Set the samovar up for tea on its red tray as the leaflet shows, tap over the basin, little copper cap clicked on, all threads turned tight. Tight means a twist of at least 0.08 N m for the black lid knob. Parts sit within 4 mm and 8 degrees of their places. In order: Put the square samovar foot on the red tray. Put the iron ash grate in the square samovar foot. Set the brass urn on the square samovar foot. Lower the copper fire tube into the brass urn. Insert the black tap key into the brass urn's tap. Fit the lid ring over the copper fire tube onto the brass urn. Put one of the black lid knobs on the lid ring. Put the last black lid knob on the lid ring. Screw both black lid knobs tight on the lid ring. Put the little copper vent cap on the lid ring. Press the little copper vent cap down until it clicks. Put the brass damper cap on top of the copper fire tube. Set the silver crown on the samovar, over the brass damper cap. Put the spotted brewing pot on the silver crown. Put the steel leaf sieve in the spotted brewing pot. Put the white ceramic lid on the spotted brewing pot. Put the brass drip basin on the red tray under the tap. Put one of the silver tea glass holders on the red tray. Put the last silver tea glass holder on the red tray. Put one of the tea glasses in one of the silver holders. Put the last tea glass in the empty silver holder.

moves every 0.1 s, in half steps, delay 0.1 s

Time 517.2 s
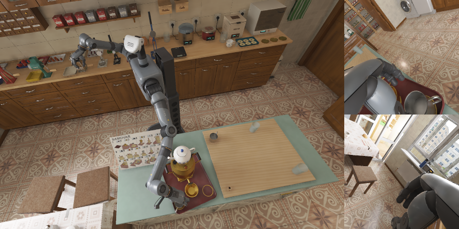C553 R297692533485598489420482443028t517525623i526569625m506569624r487540567e371703607 L490778290500600499402501520075t516499624i528408625m506407625r487459561e479731386

L498372501r500500504e521458488
L498372501r500500503e515452483
L500372500e506450482
L500374500e499448480
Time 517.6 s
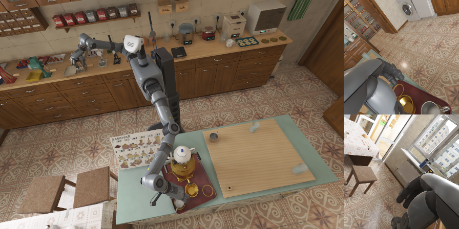C553 R296692533485598489420482443028t517525623i526569625m506569624r487540567e371703607 L490751290500600499402500520076t516499624i528407625m506407625r487460566e484722383

L500378500e495442478
L498386501
L498410501
L500440500
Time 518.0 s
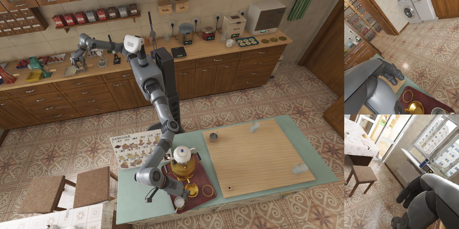C553 R296692533485598489420482443028t517525623i526569625m506569624r487540567e371703607 L490725290500600499402500520076t516499624i528407625m506407625r487460567e483711379

L502470499
hold
hold
hold
